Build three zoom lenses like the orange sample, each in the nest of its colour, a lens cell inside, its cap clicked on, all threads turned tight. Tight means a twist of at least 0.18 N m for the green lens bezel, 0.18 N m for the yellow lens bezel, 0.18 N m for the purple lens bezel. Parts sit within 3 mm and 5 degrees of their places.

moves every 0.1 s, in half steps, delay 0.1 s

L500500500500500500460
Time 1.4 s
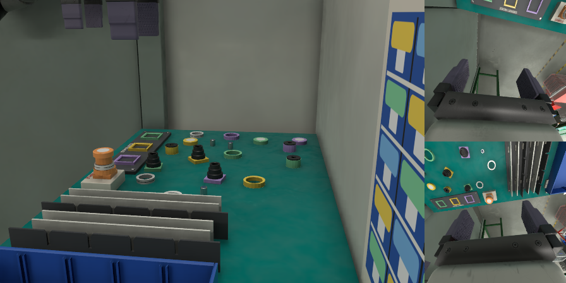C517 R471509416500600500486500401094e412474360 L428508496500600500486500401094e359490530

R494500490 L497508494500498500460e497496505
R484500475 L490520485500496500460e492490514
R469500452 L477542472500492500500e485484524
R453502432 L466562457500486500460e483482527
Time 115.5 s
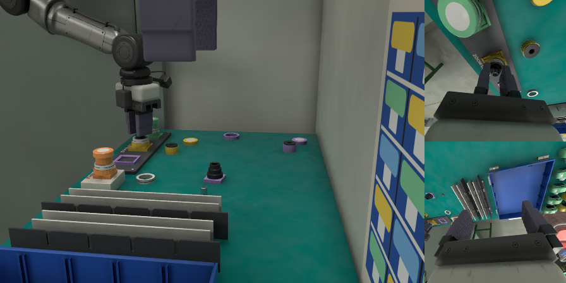C517 R494509343500600500485500401094e435470287 L457566483500600500574500432022e389486512

L517478498500516500500e519494524
L529486497500526500500
L539496495500532500500
L539504494500534500500
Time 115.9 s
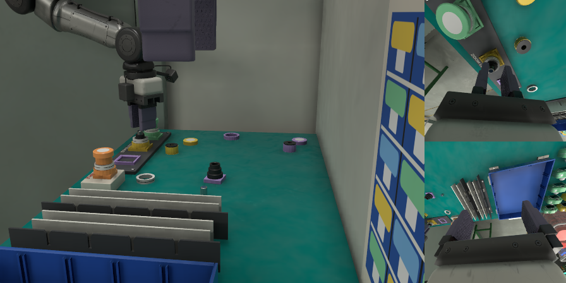C517 R494509343500600500485500401094e435470287 L460562482500600500566500425031e393485516

L538508493500534500500
L537510494500534500500
L537514494498534499500
L534518495500534500500
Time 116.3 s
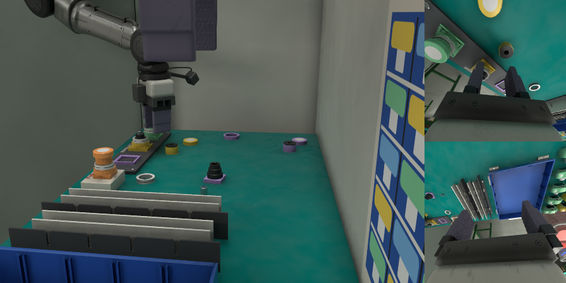C517 R494509343500600500485500401094e435470287 L468563481500600501545500411043e403487519

L530520495500530500500
L522522496500524500500
L512520499500518500500
L504516500500512500500
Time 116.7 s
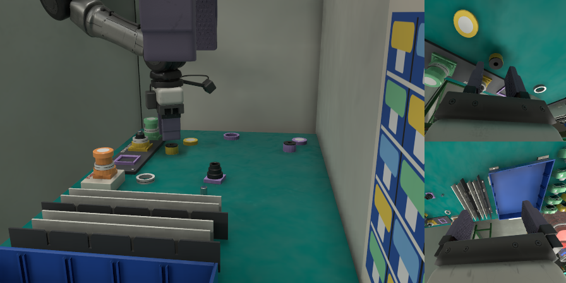C517 R494509343500600500485500401094e435470287 L475567480500600500525500403043e411489520

hold
hold
L500500500
hold
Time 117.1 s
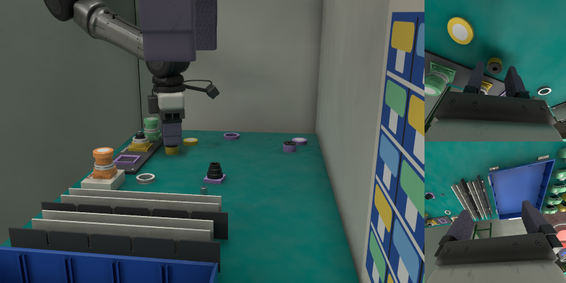C517 R494509343500600500485500401094e435470287 L475569480500600500520500402043e413489520

L500502500
L500512500
L500524500
L499526502
L499520502500500500479
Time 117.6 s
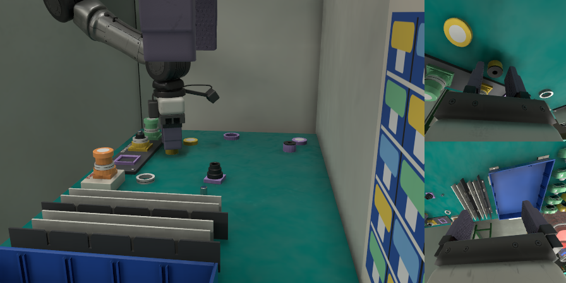C517 R494509343500600500485500401094e435470287 L475573480500600500520500402043e413490519

L500512500
L501506498
hold
hold
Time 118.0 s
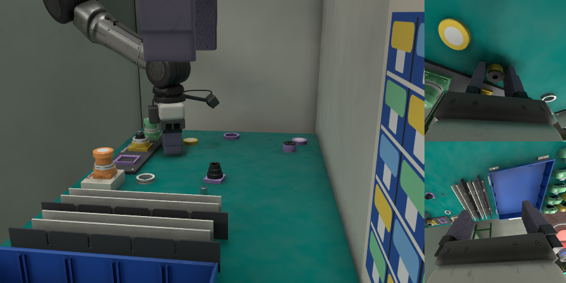C517 R494509343500600500485500401094e435470287 L475575480500600500520500402034e414491518

hold
hold
L500500500500500500492
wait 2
L500492500499496502500
L497484501499490502500
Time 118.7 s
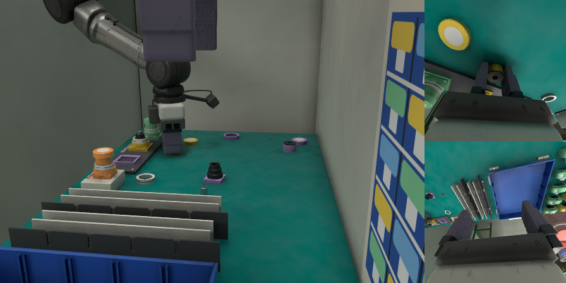C517 R494509343500600500485500401094e435470287 L475575480500600500520500402028e414491518

L497478501500478500500
L497476501501470498500
L496476500500466500500
L495474502500464500500
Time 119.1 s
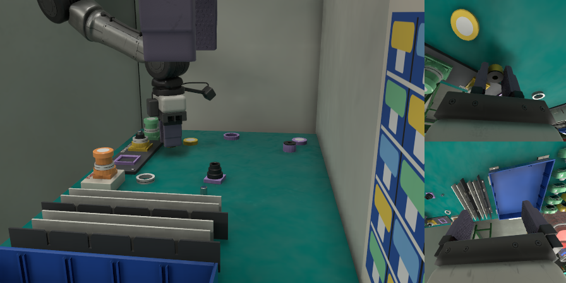C517 R494509343500600500485500401094e435470287 L475570480500600500536500407028e411490517

L492476503500462500500
L488478501500462500500
L486480502500462500500
L486482502500462500500e472500485
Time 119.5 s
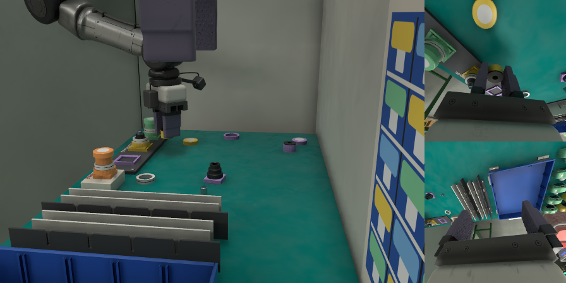C517 R494509343500600500485500401094e435470287 L473565480500600500560500420028e405491514

L485486503500464500500
L485486503500464500500
L478488502500462500500
L478490502500462500500
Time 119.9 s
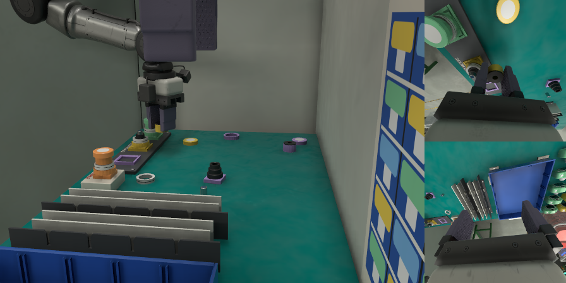C517 R494509343500600500485500401094e435470287 L469562481500600500579500439028e398491511

L478492502502464501500
L480494503502464501500
L476496503500464500500
L476496503500462500500
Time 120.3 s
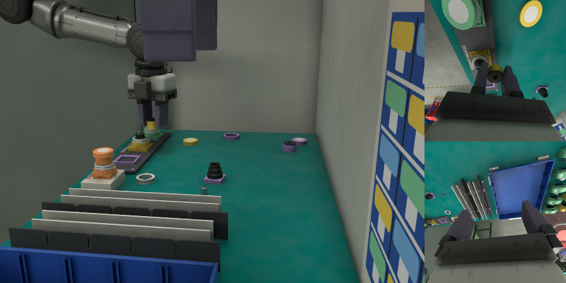C517 R494509343500600500485500401094e435470287 L465560481500600500593500462028e391491505

L473496504500462500500
L476498503500464500500
L476502503500468500500
L480504503500472500500e476496476
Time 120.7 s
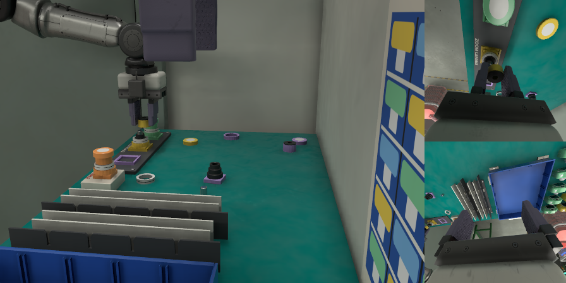C517 R494509343500600500485500401094e435470287 L460560482500600500599500488028e383490497

L486506502500478500500e486498484
L493508501500486500500
hold
hold
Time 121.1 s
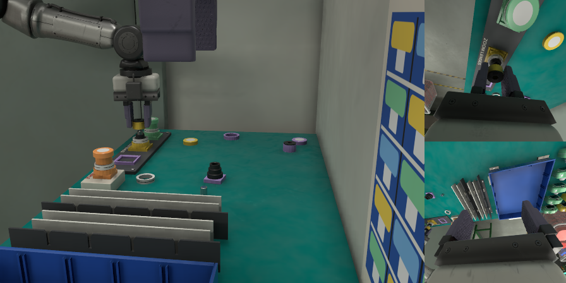C517 R494509343500600500485500401094e435470287 L457561483500600499600500502028e380489493

hold
hold
L502504501
L502508501
L500510500
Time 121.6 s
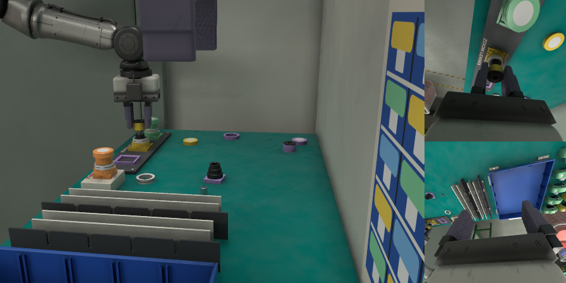C517 R494509343500600500485500401094e435470287 L457562483500600500600500502028e380490493

L498512499
L500512500
L500512500
L500510500
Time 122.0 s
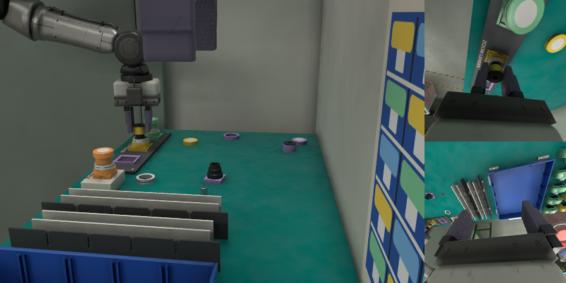C517 R494509343500600500485500401094e435470287 L457564483500600500600500502028e381490492

L500510500
L500506500
hold
hold
L500502500501546498505
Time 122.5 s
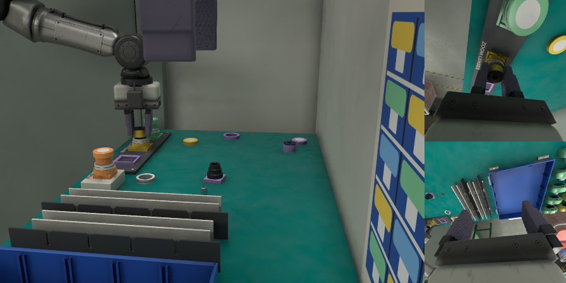C517 R494509343500600500485500401094e435470287 L457566483500600500600500502028e381491492

L500502500501592498500
L501502503500614500500e544474618
L502502501500616500500
L500502500500618500500
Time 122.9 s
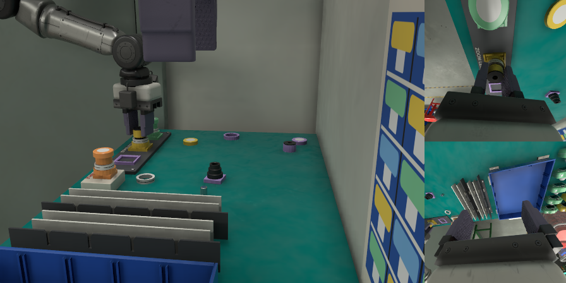C517 R494509343500600500485500401094e435470287 L457566483500600500592500462028e386487507

L500504500500602500513
L500504500500524500500
L500500500500440500500
L497500496499394502500e444526417
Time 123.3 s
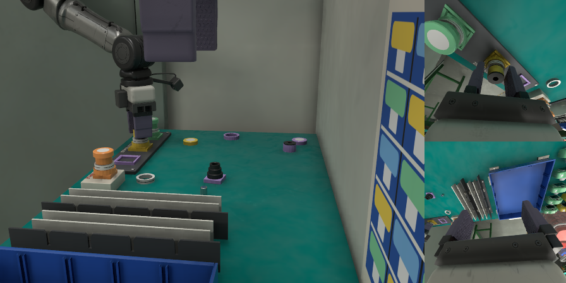C517 R494509343500600500485500401094e435470287 L457566483500600500543500410041e395483521

L498498499500384500500
L501498503500384500500
L498498499500386500500
L498498499500386500500e474520382
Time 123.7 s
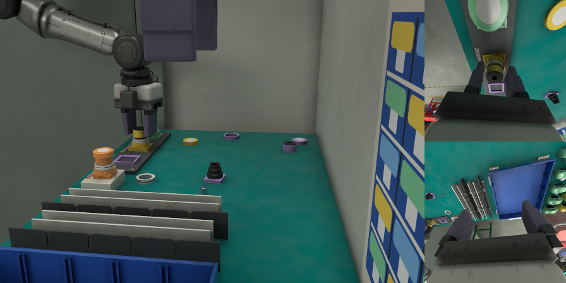C517 R494509343500600500485500401094e435470287 L457566483500600500593500462041e384489501

L501498498502384501483
L502500501502384501500
L501500498503402499500e506510393
L500500500501478498500
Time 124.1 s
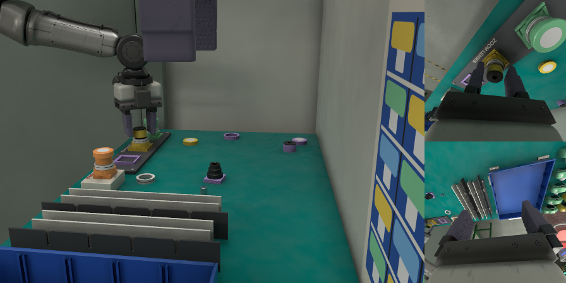C517 R494509343500600500485500401094e435470287 L457566483500600499585501552041e380493475

L501500503501562498500
L500502504502608501500e499488619
L501502503502616501500
L501502503500618500494
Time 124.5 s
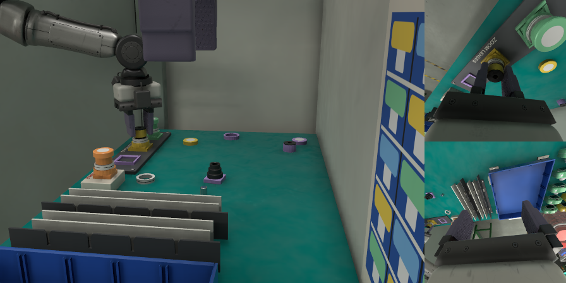C517 R494509343500600500485500401094e435470287 L457566482500600500594500533029e380492482

L501502503500618500500e532476625
L502502501500618500500
L502502501500618500500
L502502501500616500500
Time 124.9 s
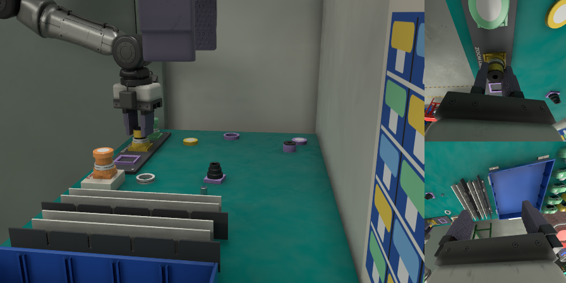C517 R494509343500600500485500401094e435470287 L457566482500600500588500452029e386487507

L502502501500602500513
L502502501500526500500
L502502501500440500500e469514459
L498502499500394500500
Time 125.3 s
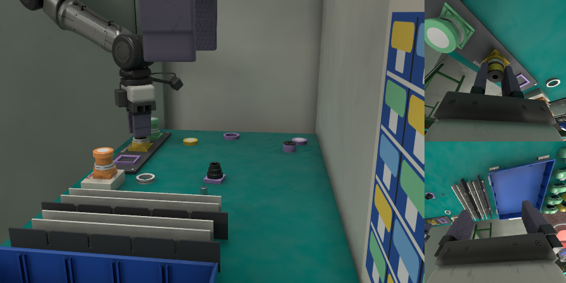C517 R494509343500600500485500401094e435470287 L457566483500600500547500412030e395483521

L498500499500386500500
L500498500500384500500
L501498498501384498500
L500498500501386498500e472520381
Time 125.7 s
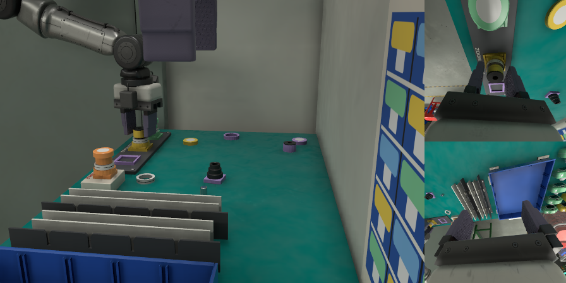C517 R494509343500600500485500401094e435470287 L457566483500600500596500472042e384489501

L500498500500386500482
L502498501500386500500e499514377
L501500498502400501500
L501502498502478501500e503502477
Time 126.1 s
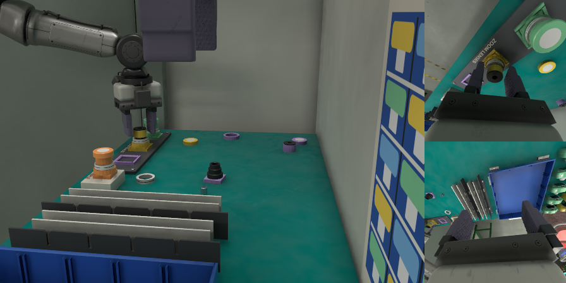C517 R494509343500600500485500401094e435470287 L457565483500600499590500543042e380493476

L502502501501562498500
L501502503501610498500
L502502501500618500494e508484631
L503502499500620500500
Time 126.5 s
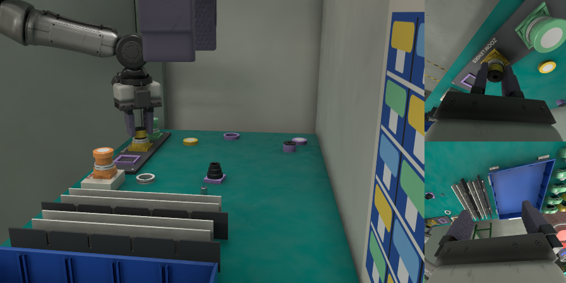C517 R494509343500600500485500401094e435470287 L457566483500600500594500534029e380492481

L500504500500620500500
L500504500500620500500e543474620
L500504500500620500500
L500504500500620500500
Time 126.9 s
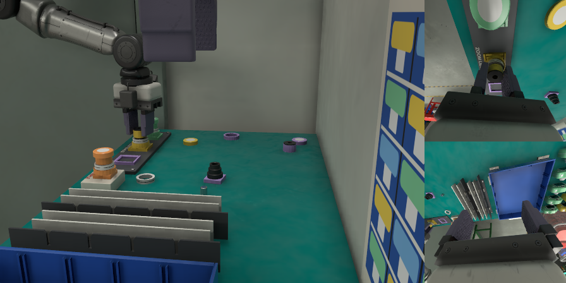C517 R494509343500600500485500401094e435470287 L457566483500600500593500463029e386488507

L500504500500604500513
L500504500500526500500
L500504500500442500500e470514457
L498504499500396500500
